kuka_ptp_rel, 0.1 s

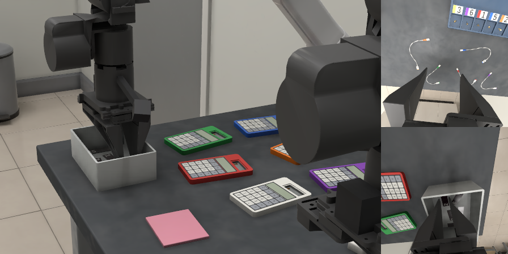R joints 6 44 68 68 89 89, 504 -204 16, 0 1 -100, 99 12 0, 19. L joints 2 26 75 80 91 2, 400 292 112, -1 2 -100, -1 100 2, 75. Camera 744 605 434, -35 -85 -39, -93 38 1

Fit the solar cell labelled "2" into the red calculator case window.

R: GRIP(16.4)
